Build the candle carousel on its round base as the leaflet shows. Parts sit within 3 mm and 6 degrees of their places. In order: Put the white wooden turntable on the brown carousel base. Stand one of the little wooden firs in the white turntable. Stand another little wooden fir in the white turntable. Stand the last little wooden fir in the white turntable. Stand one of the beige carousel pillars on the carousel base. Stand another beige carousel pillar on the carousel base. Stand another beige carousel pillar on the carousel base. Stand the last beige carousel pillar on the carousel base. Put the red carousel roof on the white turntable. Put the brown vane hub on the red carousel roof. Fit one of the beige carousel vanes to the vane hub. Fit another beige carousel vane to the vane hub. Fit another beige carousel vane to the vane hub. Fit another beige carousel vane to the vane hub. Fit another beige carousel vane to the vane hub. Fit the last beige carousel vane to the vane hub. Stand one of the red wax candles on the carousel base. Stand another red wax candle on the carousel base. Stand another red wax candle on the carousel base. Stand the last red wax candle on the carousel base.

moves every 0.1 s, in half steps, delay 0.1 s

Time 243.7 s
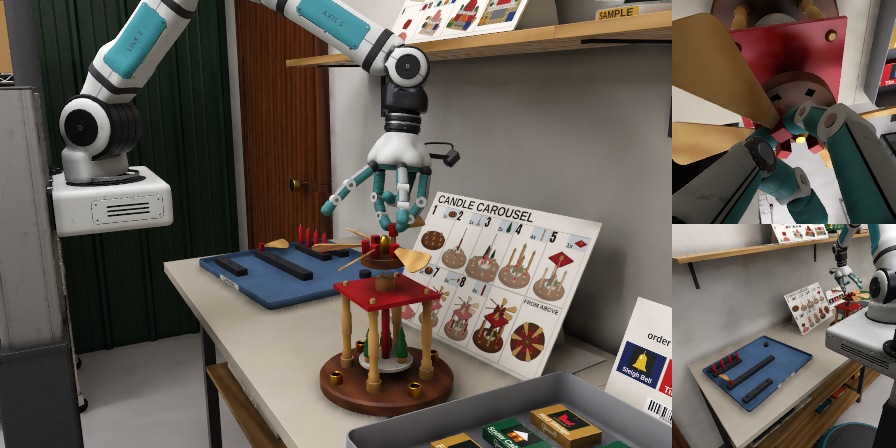C513 R523558502489598484444481419158t500527596i512497646m569594630r431595629l488497646e442448533

R498504502
R496508501
R496510499
hold
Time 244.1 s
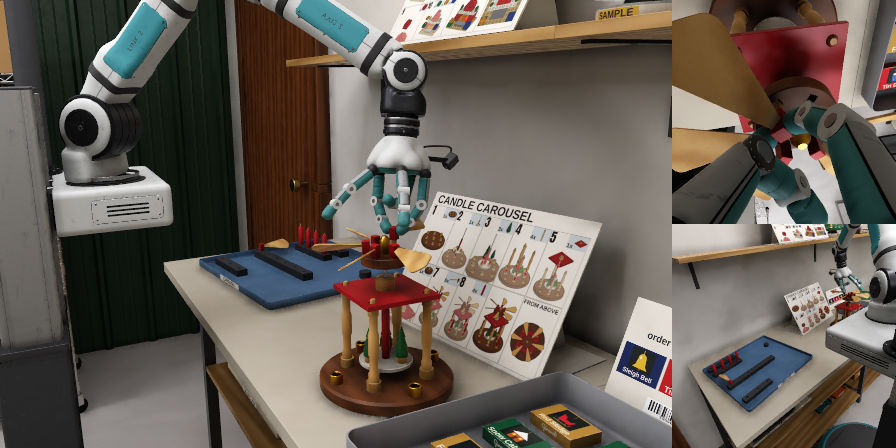C513 R523560502490598483444480419158t500527596i512497646m569594630r431595629l488497646e443448532

R498500500
hold
hold
hold
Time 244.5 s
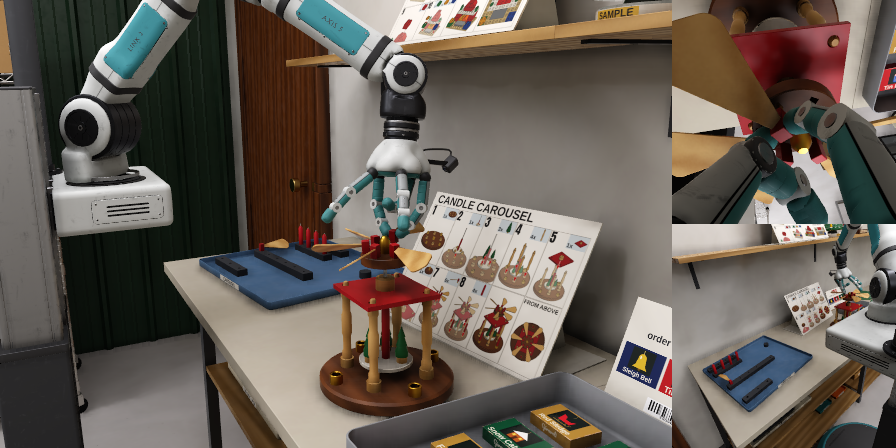C513 R523560502490598483444481419158t500527596i512497646m569594630r431595629l488497646e443448532

R498504500
R498510500
R498510500500502500500
R498508498500504500500
